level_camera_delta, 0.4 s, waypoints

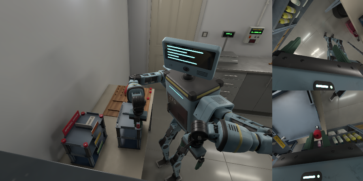R 11 749 652, 0 100 -1, 98 0 -20, 26. L 276 715 410, 0 100 0, -37 0 93, 110. Base. Camera 1032, 0 58 82, 100 0 0

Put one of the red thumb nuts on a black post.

R502503509500500500475 L500500500 B500500500
